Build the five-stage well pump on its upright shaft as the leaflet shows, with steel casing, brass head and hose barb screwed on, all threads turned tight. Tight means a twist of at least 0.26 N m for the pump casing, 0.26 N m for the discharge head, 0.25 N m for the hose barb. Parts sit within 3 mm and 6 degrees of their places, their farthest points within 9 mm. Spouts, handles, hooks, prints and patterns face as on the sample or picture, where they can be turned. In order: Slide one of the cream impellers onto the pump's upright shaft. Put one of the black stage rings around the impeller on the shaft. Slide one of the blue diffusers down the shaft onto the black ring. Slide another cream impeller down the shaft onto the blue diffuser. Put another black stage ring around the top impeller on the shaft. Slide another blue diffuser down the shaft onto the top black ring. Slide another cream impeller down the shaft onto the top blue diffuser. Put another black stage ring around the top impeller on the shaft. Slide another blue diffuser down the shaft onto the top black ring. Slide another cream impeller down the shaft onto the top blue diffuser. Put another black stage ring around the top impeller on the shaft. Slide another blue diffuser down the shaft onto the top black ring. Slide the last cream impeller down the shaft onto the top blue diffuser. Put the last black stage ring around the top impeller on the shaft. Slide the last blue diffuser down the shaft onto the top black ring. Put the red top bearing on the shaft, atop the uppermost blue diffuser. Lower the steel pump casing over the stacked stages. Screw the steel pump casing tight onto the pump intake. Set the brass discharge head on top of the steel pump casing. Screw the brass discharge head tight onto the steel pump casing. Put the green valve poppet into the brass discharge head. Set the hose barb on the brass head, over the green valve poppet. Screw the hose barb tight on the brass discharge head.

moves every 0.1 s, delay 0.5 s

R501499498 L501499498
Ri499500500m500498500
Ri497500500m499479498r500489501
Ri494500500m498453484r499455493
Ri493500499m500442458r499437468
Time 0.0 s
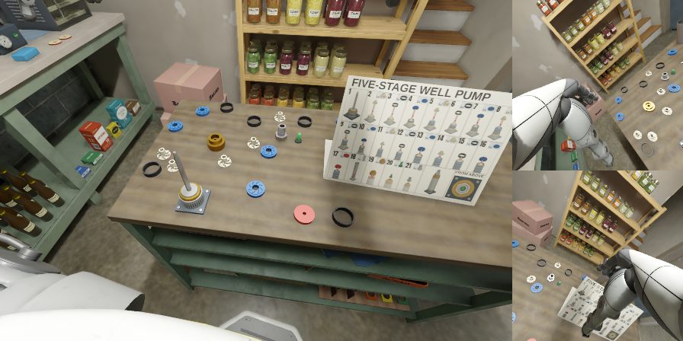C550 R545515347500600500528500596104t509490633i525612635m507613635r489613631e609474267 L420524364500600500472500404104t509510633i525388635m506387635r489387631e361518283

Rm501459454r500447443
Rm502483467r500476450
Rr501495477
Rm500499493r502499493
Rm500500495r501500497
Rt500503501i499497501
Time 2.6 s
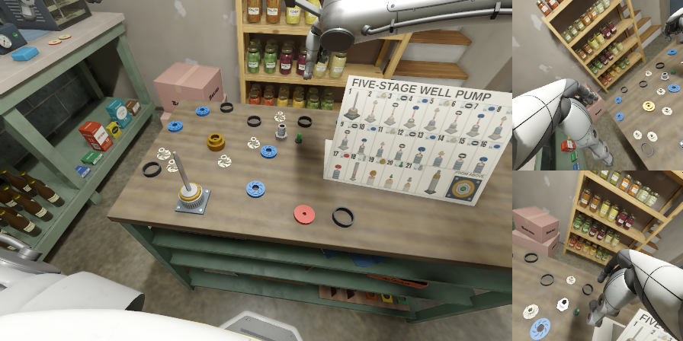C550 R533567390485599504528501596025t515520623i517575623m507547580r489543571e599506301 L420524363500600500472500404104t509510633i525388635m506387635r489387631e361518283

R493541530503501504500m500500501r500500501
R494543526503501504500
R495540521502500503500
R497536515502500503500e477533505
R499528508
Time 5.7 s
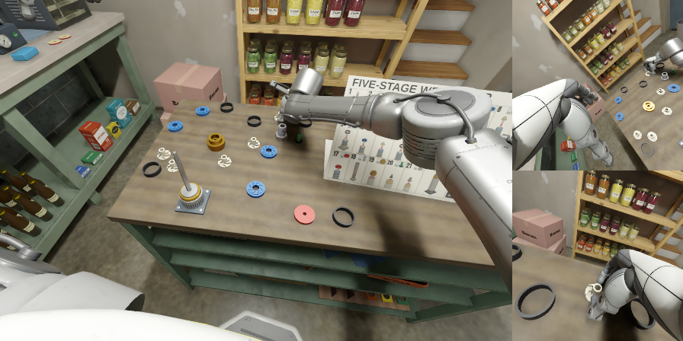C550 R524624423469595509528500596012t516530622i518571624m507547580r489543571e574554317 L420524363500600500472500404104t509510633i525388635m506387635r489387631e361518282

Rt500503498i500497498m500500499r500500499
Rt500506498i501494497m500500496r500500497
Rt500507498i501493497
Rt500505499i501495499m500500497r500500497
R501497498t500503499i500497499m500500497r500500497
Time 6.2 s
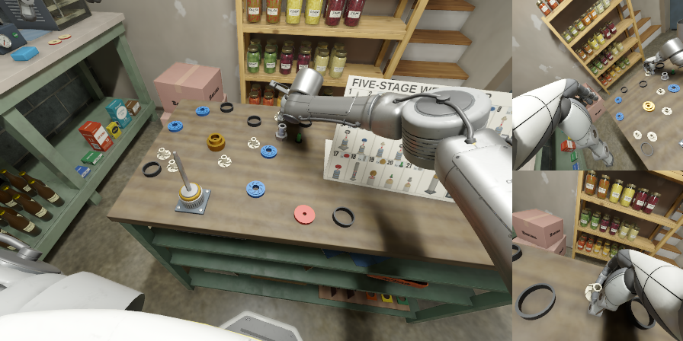C550 R524624423469595509528500596005t517536623i519565624m507547580r489544571e574554317 L420524363500600500472500404104t509510633i525388635m506387635r489387631e361518282

R501491498t500503499m500500497r500500497
R500483497t500503499m500500497r500500497
R496474491500498500500t500503499m500500497r500501497e505480501
R491468483500496500500t500502499m500501498
R484467473500495500500t500503499r500501499
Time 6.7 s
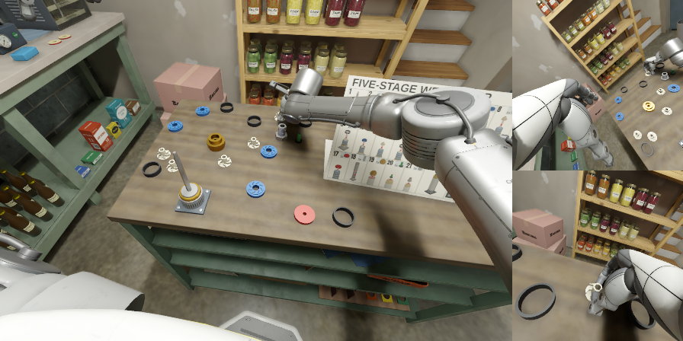C550 R524624423469595509528500596004t517536622i519565623m507547576r489544568e574555317 L420524363500600500472500404104t509510633i525388635m506387635r489387631e361518282

R478469466500495500500t500504499i501496498
R475472463500496500500t500505499i501495498m500500499r500501499e511475496
R474476461499496500500t500506499m500500498r500501498
R474477460499496500500t500506498i501494498m500500497
R473478459499496500500t500507497i501493497r500501498
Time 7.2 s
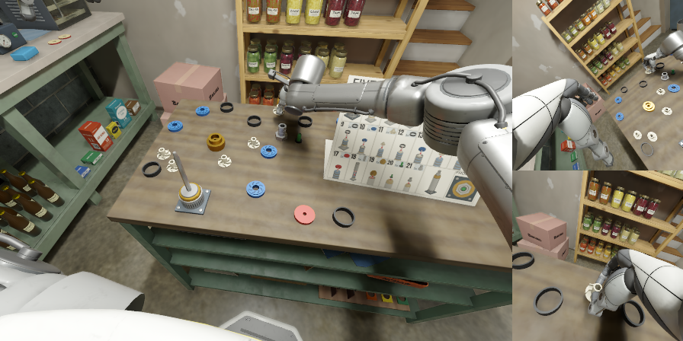C550 R521612419469595508525500597004t517536622i519565623m507548571r489545563e579546316 L420524363500600500472500404104t509510633i525388635m506387635r489387631e361518282

R473478459499496500500t500507498m500501499e501482497
R473479459500496500500t500507498i501492497m500501499e497481498
R472479459500496500500t500507498e495481498
R472479459499496500500t500507498e493483498
R473479460499496500500t500507498e492483498
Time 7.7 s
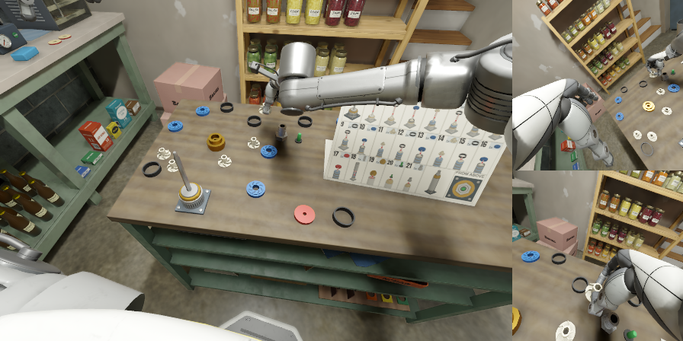C550 R507599399469595507518499598004t517536622i519564623m507548569r489546561e586534314 L420524363500600500472500404104t509510633i525388635m506387635r489387631e361518282

R473479460499496500500t500507498e489484499
R472479459499496500500t500507498e487482499
R472479459499496500500t500507498e486481498
R473479459500496500500t500508498e484482498
R473479460500496500500t500508498e483483498
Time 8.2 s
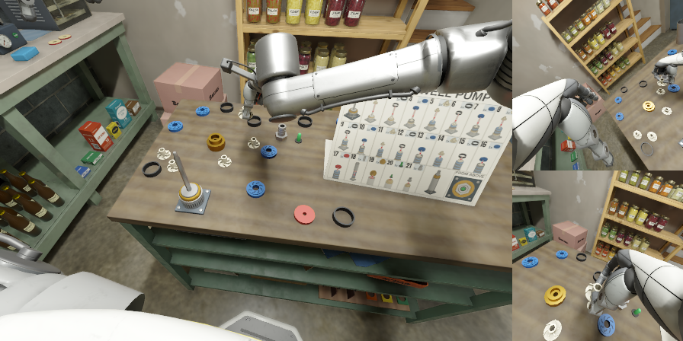C550 R493588378469595505512499599004t517537622i519564623m507549568r489546560e586524312 L420524363500600500472500404104t509510633i525388635m506387635r489387631e361518283

R473479460499496500500t500508498e481483498
R473481459499496500500t500507498e479483497
R473484459500496500500t499505498i501495498e477485497
R474489460500496500500t500504498i501496498e477488498
R478498466500496500500t499503499i500497499m500499502r500499501
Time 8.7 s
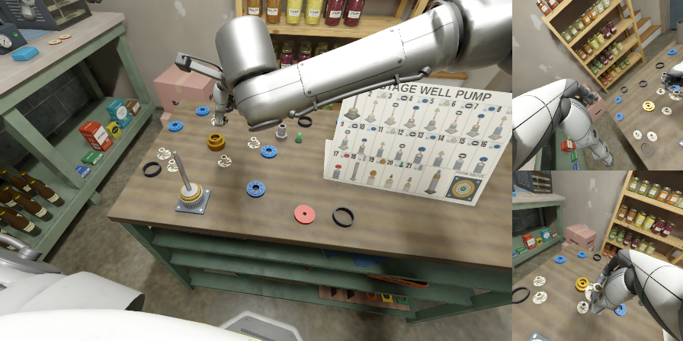C550 R478578357468595503505499600004t517537622i519564623m507549568r489546560e580514311 L420524363500600500472500404104t509510633i525388635m506387635r489387631e361518283

R483506474500495500500t499503499m500499503r500499502
R490512484t499503499m500499503r500499503
R496513493499498500500t499503499i501496498m500500502
R500508497t499503499m500500502
R501502498500499501500t499504499
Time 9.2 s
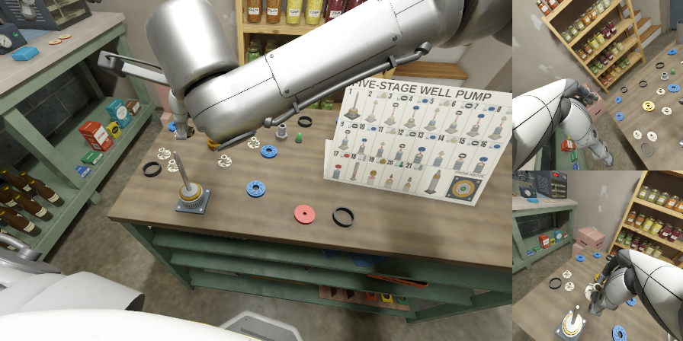C550 R463570336468595501498499600004t517536622i519564624m507549568r489546560e569505309 L420524363500600500472500404104t509510633i525388635m506387635r489387631e361518283

Rt499504499
Rt499504499i500497499
Rt499504499
R500499500500498500500t499504499
R500500501499496500500t499504499r500500501
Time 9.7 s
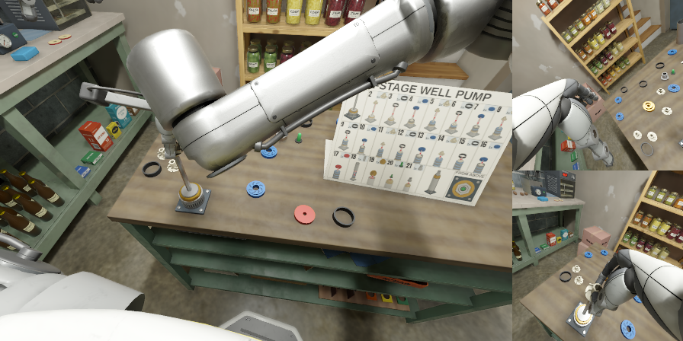C550 R459575330469595498493499600004t517536622i519564623m507548572r489545563e564508311 L420524363500600500472500404104t509510633i525388635m506387635r489387631e361518282

R501502500499496500500t499504499
R501503499t499504499
R501504499t499504499
R501504498t499504499
R501505498t499504499
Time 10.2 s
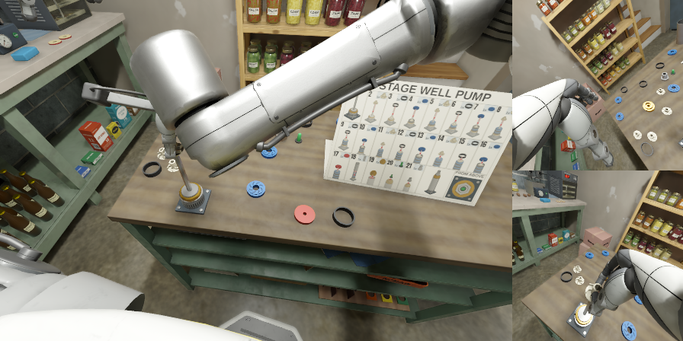C550 R459575330468595498491499600004t517536622i519564624m507548572r489545564e565508311 L420524363500600500472500404104t509510633i525388635m506387635r489387631e361518283

R501505499t499503499
R501504499t499503499
R500504499t499504499e496500500
R500504498t499504499e496500500
R501504498t499504499e497503501
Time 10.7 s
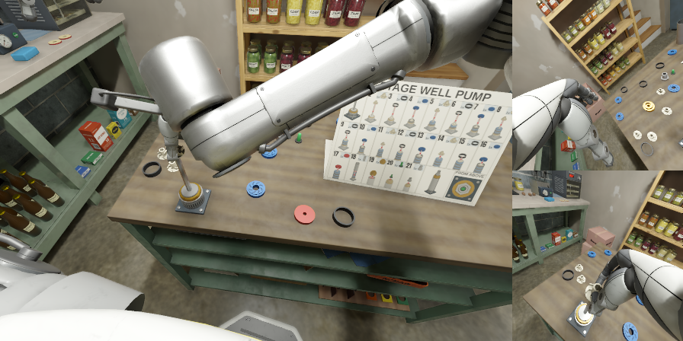C550 R459577330468595496488500599004t517536622i519565624m507548572r489545564e566510312 L420524363500600500472500404104t509510633i525388635m506387635r489387631e361518283

R501505498t499503499e498505502
R501504499t499503499e498506502
R501502499t499503499
Rt499504499
Rt499504499
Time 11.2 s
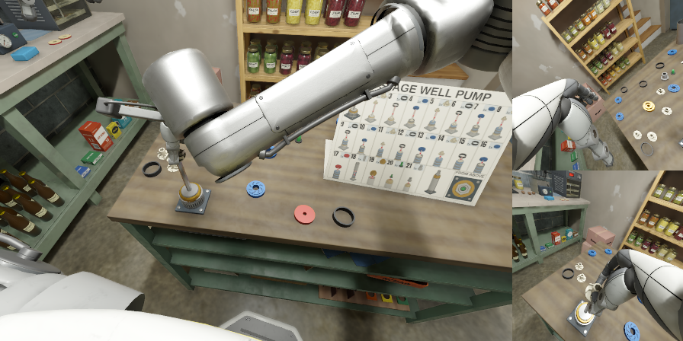C550 R459580330468595496488500599004t517536622i519565624m507548572r489545564e565511312 L420524363500600500472500404104t509510633i525388635m506387635r489387631e361518283

Rt499504499
Rt499503499
R501502498t499503499
R501506498501499501500t499504499
R501512499t499504499
R501517499t499504499
R501525498t499504499
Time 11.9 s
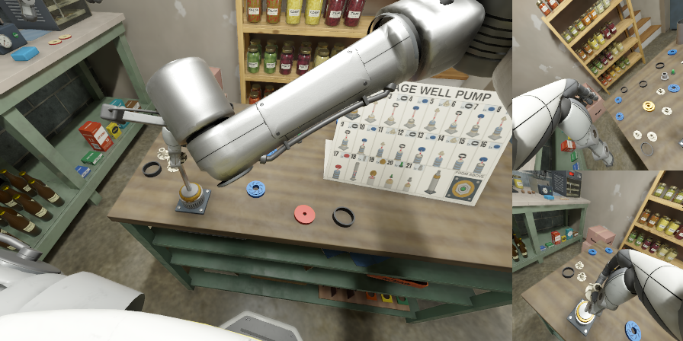C550 R459582330468595496488500599004t517536623i519565624m507548572r489545564e565513313 L420524363500600500472500404104t509510633i525388635m506387635r489387631e361518283

R500530498t499503499e495523506
R500533499t499503498e495525506
R501532499t499503498e495525505
R501529498t499503499
R501525498t499503499
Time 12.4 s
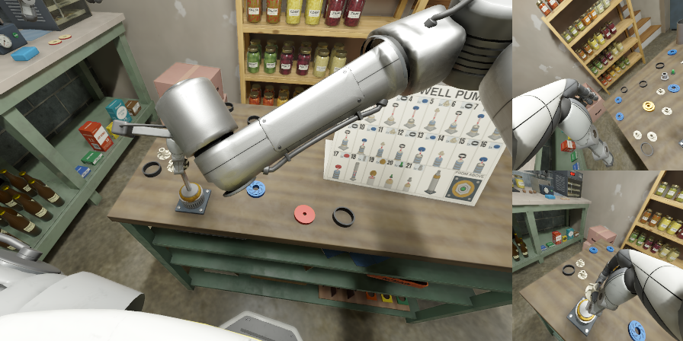C550 R459588330468595497487499599004t517536623i518565624m507548572r489545564e565518314 L420524363500600500472500404104t509510633i525388635m506387635r489387631e361518283

R501518498t499503499
R501512499t499503499
R501505499t499504499
Rt498504499
Rt498504499
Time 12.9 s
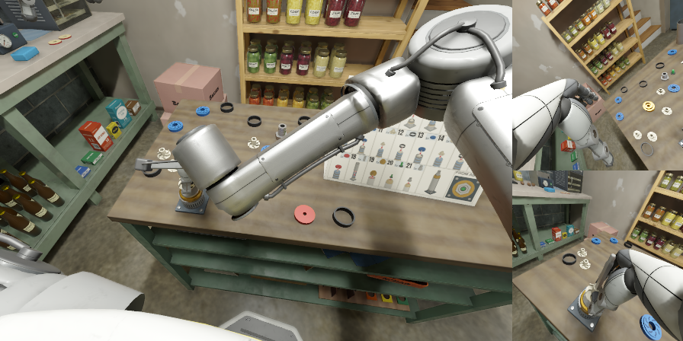C550 R459605330468595496487499599004t517536622i518565624m507548572r489545564e564530317 L420524363500600500472500404104t509510633i525388635m506387635r489387631e361518283

Rt499503499
Rt499502499
Rt499501500i500499500
Rt500499500i500501500
hold
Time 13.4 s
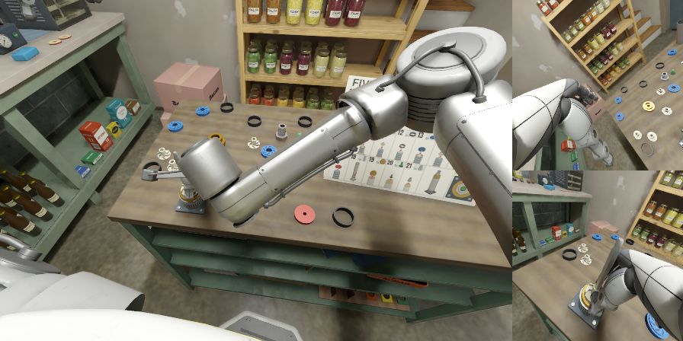C550 R459610330468595496487499599004t517536622i518565624m507548572r489545564e563536318 L420524363500600500472500404104t509510633i525388635m506387635r489387631e361518283

Rt500499500i500501500
Rt500499500i500501500
Rt500497500i500503500
Rt499494500i499506500m500500502r500499502
Rt499495500m500499505r500499504
Rm500499506r500499505
Rm500500505r500499504
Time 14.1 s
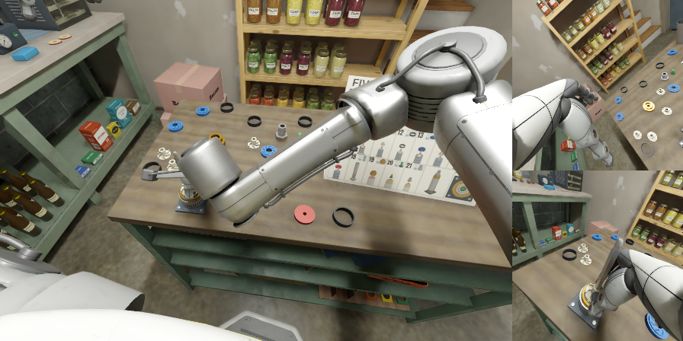C550 R459610330468595497487499599006t517535622i518566624m507548572r489545564e563536318 L420524363500600500472500404104t509510633i525388635m506387635r489387631e361518283

Rm500500503r500499503
hold
R501492499m500500501
R501482499e500484498
R501471498e499475496
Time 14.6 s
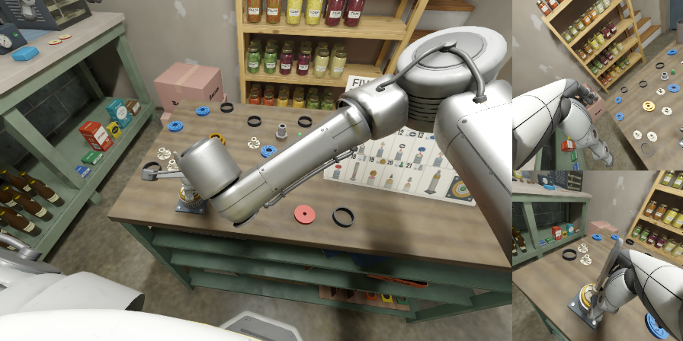C550 R459610330468595497487499599014t516529622i518572624m507547577r489544568e563536318 L420524363500600500472500404104t509510633i525388635m506387635r489387631e361518283

R500462498t500499500i500501500e502471495
R500458498t499495500i499505500e503469494
R501456499t499492500i499508499e503466492
R501456499t498490501i499510501
R501457500t498489505i499510505
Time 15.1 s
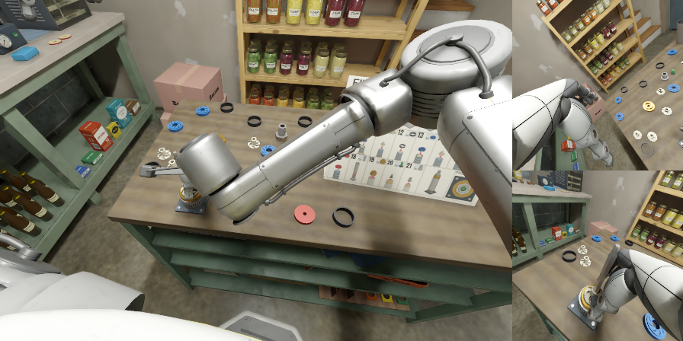C550 R459607330468595497487499599015t516529622i517573624m507547580r489543571e564533317 L420524363500600500472500404104t509510633i525388635m506387635r489387631e361518282

R505460508t498491506i500509507
R509467519t498493505
R516485532t499496502e515494496
R521503542t500499500
R523515546500500499500t500501500
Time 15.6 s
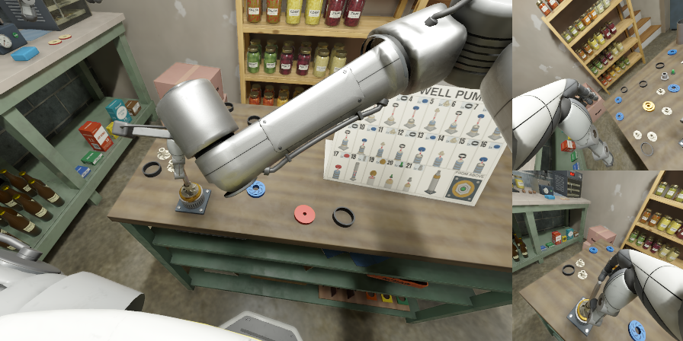C550 R459585330468595497487499599026t515521623i517581624m507547580r489543571e566516314 L420524363500600500472500404104t509510633i525388635m506387635r489387631e361518283

R523519545
R522520543t500500501e510520505
R521520543t500499500e508519504
R522520543e505521505
R522521544e503521505
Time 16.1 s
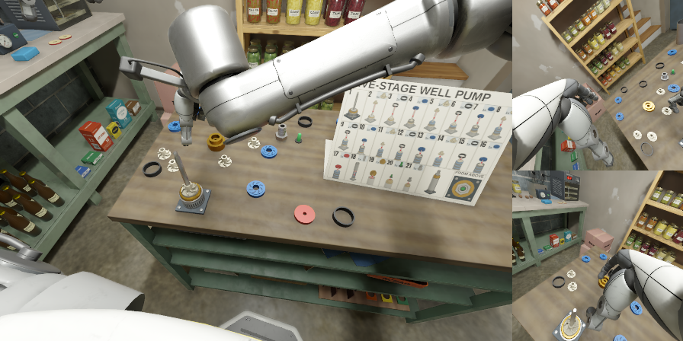C550 R465574344468595496487500599041t513511629i516590631m507547580r489543571e573510311 L420524363500600500472500404104t509510633i525388635m506387635r489387631e361518283

R522521544e500520505
R521521544
R521520544
R522521543
R521522543e485521506
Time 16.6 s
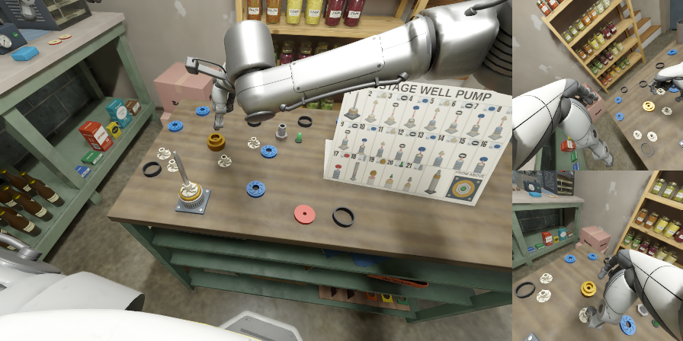C550 R477585368469595496487500599040t513512629i517590631m507547580r489543571e579520313 L420524363500600500472500404104t509510633i525388635m506387635r489387631e361518283

R521523542
R519525540
R518528537501501499500
R514529529
R509528519
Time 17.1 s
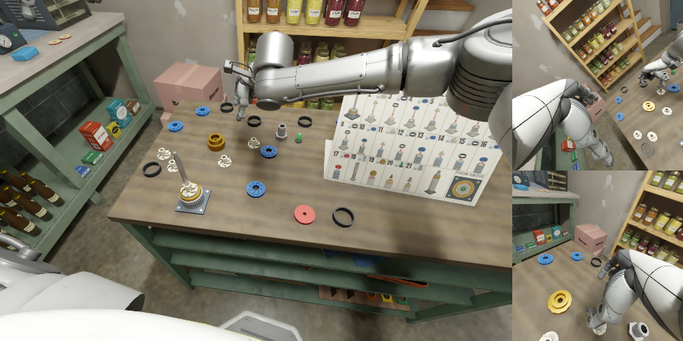C550 R488596393469595495487500599041t513512629i517590631m507547580r489543571e578531315 L420524363500600500472500404104t509510633i525388635m506387635r489387631e361518283

R505524509
R502518502
R501509499
hold
hold
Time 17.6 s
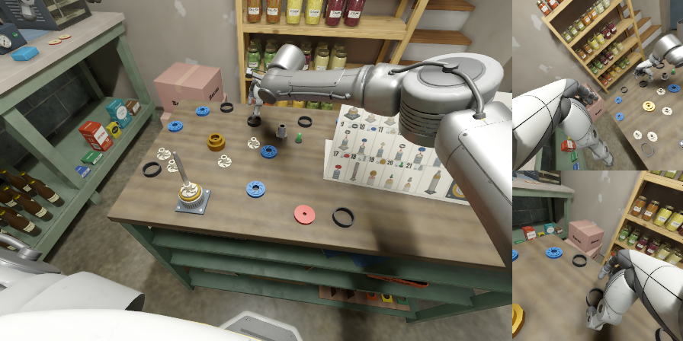C550 R498611413469595495487501599041t513512629i517590631m507547580r489543571e567545318 L420524363500600500472500404104t509510633i525388635m506387635r489387631e361518282

hold
hold
hold
hold
R500498497
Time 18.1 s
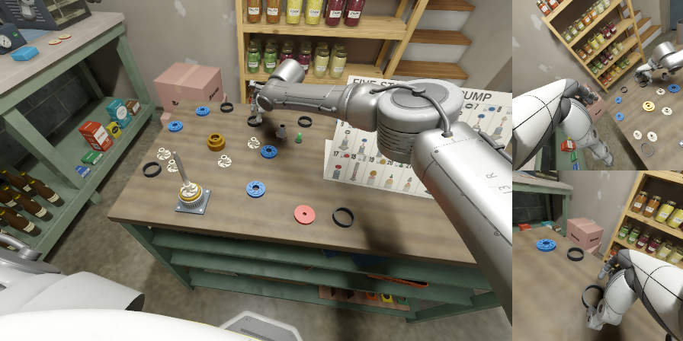C550 R499619417469595496488500599041t513512629i517590631m507547580r489543571e563552318 L420524363500600500472500404104t509510633i525388635m506387635r489387631e361518282

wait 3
R502504498
R502509498
R501511498
R501510498t501502498i500499498e491507500
R501507498500500500500t502505495i500495495
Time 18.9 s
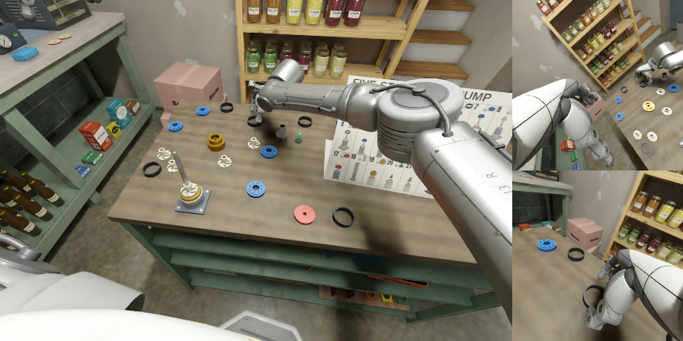C550 R499619417469595496488500599041t513512629i517590631m507547580r489543571e563552318 L420524363500600500472500404104t509510633i525388635m506387635r489387631e361518282

R500503497t501505495
R500503497t501504496i500495495
R501502498t501503497i500496497
R501501498i500496498
R501500498t499500503i500499500
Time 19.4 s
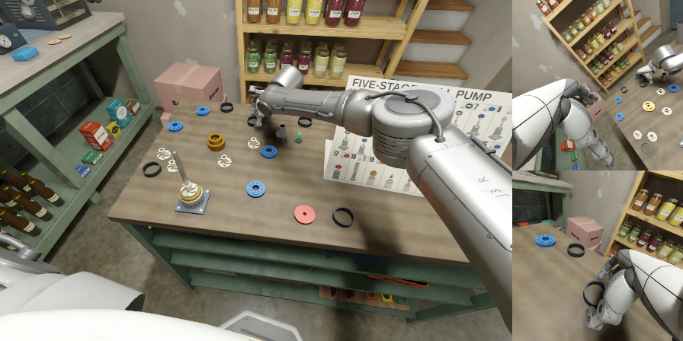C550 R499624417469595496488500599040t513512629i517589630m507547580r489543571e562555318 L420524363500600500472500404104t509510633i525388635m506387635r489387631e361518282

Rt500504504i501495500m500500498r500501498
R501499497t500509502i501492499m500500496r500500497
Rt500509500i501491498r500500497
Rt500510498i501490497m500500497r500500497
Rt500509498m500500497r500500497
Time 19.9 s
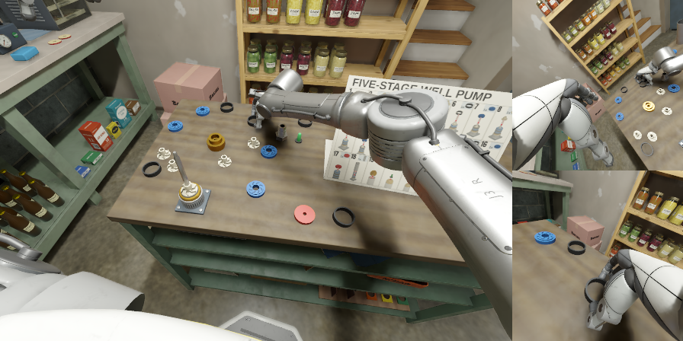C550 R499626417469595496487500599031t514517622i516582624m507547580r489543571e561556318 L420524363500600500472500404104t509510633i525388635m506387635r489387631e361518282

Rt500510497i501489497m500500497r500500497
R501500498t500510497m500500497r500501497
R501493498t500510498m500500497r500501497
R500484497t500510498m500500497r500501497
R497473490t500510498m500500497r500501497
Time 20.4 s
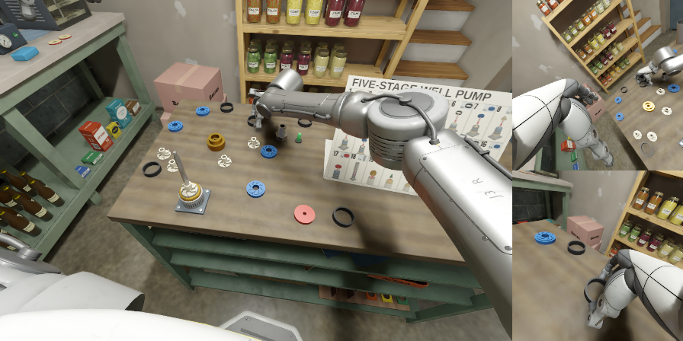C550 R499625417469595496487500599029t514519625i517581624m507547575r489544567e561556318 L420524363500600500472500404104t509510633i525388635m506387635r489387631e361518283

R493466482t500510498m500501497
R490464472t500510499r500501499e519467499 Le501497500
R485467464499499500500t500510499r500501499e517465498
R482469459t500510499
R481472457t500511498
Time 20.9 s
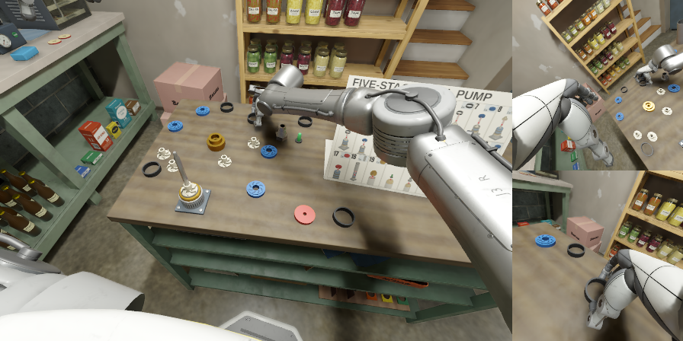C550 R499621416469595496488500599029t514519623i517581624m507547570r489545562e562554318 L420524363500600500472500404104t509510633i525388635m506387635r489387631e361518282

R481475456t500511498
R481475456498500501500t500511498
R481475456t500510498e503478496
R480475456t500510499e499477496
R479476455t500510499i502490498e497479496
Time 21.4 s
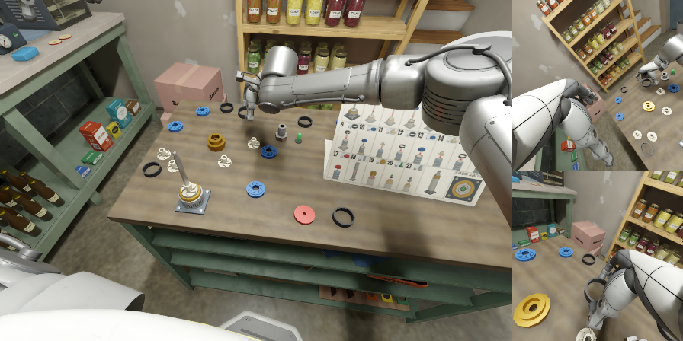C550 R491604400470595496487500599030t514519623i517581624m507548568r489546560e573537317 L420524363500600500472500404104t509510633i525388635m506387635r489387631e361519282

R480476456t500510499
R481475457t500511498
R481475456t500511498
R480476456498500499500t500511498e487477495
R479476456t500511498e484474494
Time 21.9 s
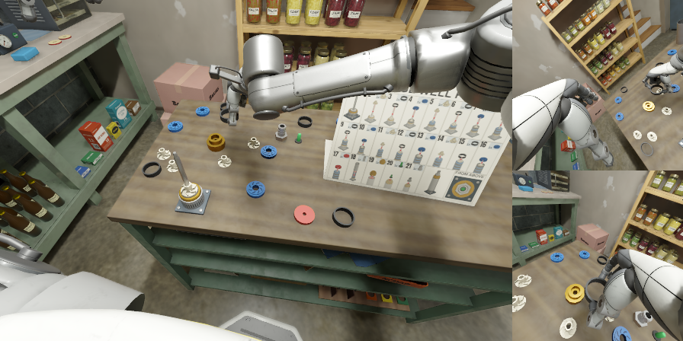C550 R480591377469595496488501599030t514519623i517581624m507548568r489546560e578525314 L420524363500600500472500404104t509510633i525388635m506387635r489387631e361518283

R479477455t500511498e484477494
R480479455499499500500t500511498e484481495
R480487455t500510498e481485496
R481498457499500500500t500510498e479492499
R487516470t500510498e482506504
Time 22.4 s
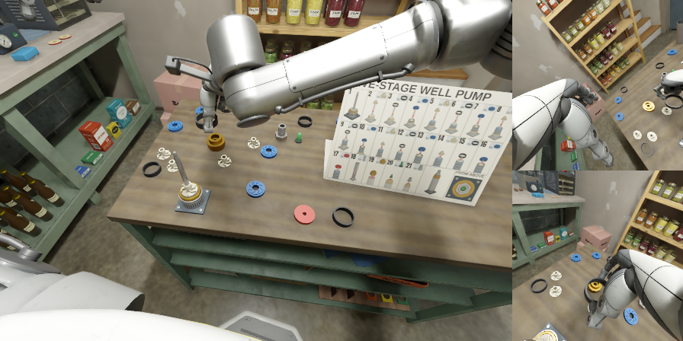C550 R470579355469595495488502599030t514519623i517581624m507548568r489546560e576514312 L420524363500600500472500404104t509510633i525388635m506387635r489387631e361518282

R494532486t500510499
R499540495t500510499
R501541498t500510499
R501540498t500511498e495531510
R501540498t500511498e494529508
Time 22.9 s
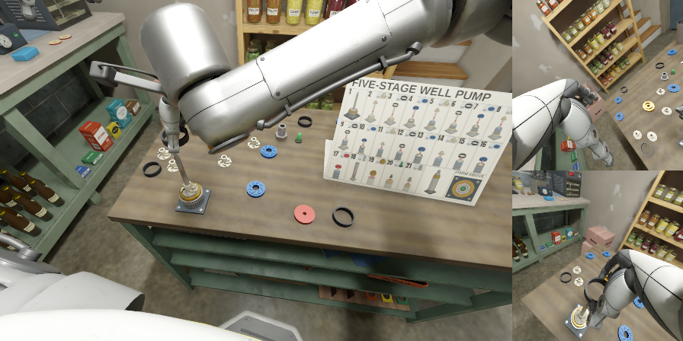C550 R459573332469595494488502599030t514519623i517581624m507548568r489546560e567505310 L420524363500600500472500404104t509510633i525388635m506387635r489387631e361518283

R501537499t500511498
R501533499t500510498
R501525499t500510498
R501517498t500510499
R501507499500500500500t500510499
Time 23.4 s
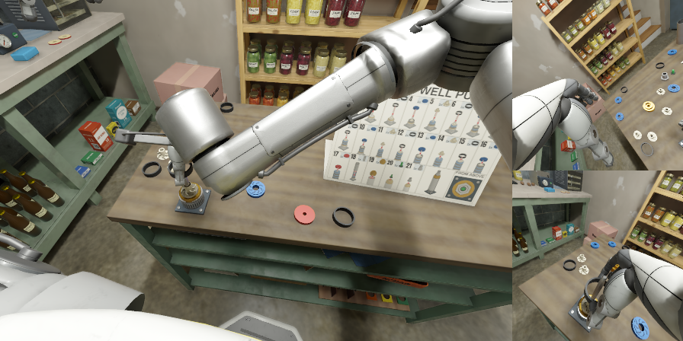C550 R458595330469595493488503599030t514519623i517581624m507548568r489546560e563518314 L420524363500600500472500404104t509510633i525388635m506387635r489387631e361518282

R501502499t500510499
Rt501511498
Rt501511498
Rt501511498
Rt501510498
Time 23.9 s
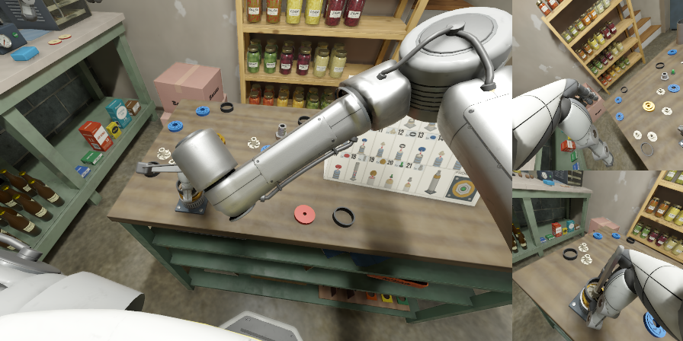C550 R458609330469595493488503599030t514519623i517581624m507548568r489546560e561531317 L420524363500600500472500404104t509510633i525388635m506387635r489387631e361518282

Rt501510498
R501499500t501510498
hold
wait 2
R500499498501500500500
R500499498502500500500
